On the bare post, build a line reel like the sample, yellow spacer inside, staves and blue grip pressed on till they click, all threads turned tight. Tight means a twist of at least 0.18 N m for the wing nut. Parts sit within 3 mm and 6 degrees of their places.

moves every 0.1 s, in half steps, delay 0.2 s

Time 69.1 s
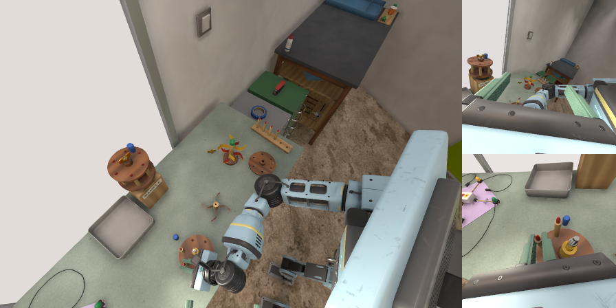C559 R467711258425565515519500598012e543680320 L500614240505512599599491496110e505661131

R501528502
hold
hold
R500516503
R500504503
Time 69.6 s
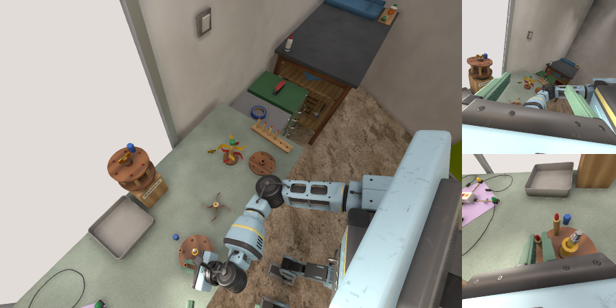C559 R467713258424563515519500598012e544681319 L501614240505512599599491496110e505661131

R501494502
R501486502
R501484502
hold
hold
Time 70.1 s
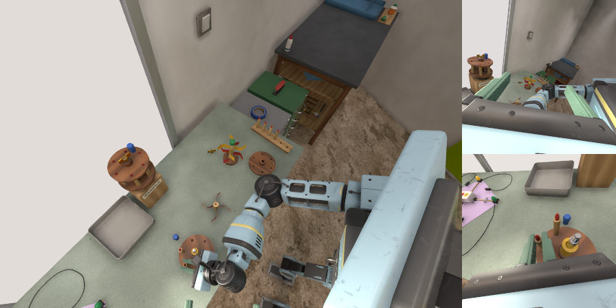C559 R467711258425565515519500598012e544680320 L500614240505512599599491496110e505661131

hold
R500506503500504500500
R498514504501508502511
hold
R500504500502502499500
hold
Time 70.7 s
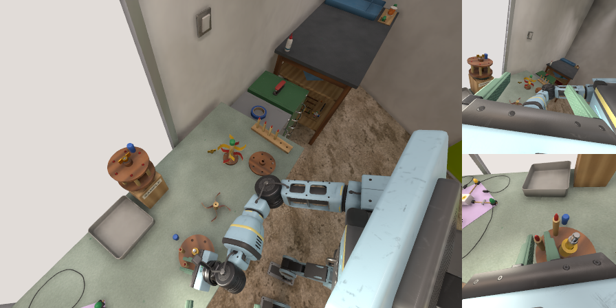C559 R467713259425564518523500597023e544681319 L501614240505512599599491496110e505661131

R502496499
R506476498
R510454499
R512434508500502500500
R516422521500504500500
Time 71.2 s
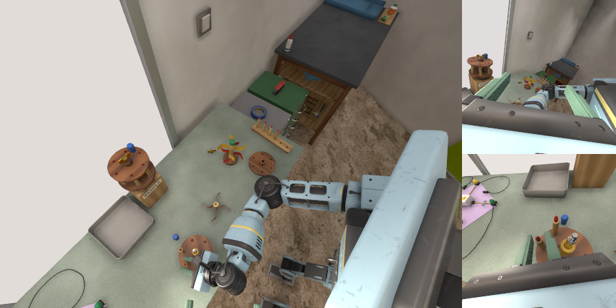C559 R468708259425564518523500597023e543679319 L500614240505512599599491496110e505661131

R521424545500510500500
R529432570500514500500
R536450588500516500500
R540466598500518500504
R543478601500518500500
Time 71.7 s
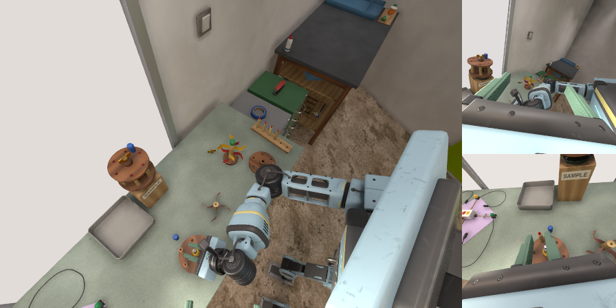C559 R474690270427564523530500595023e543673326 L500614240505512599599491496110e505661131

R545486601500518500500
R548494601500518500500
R551496601500518500500
R553500600502516499500
R551502599502516499500
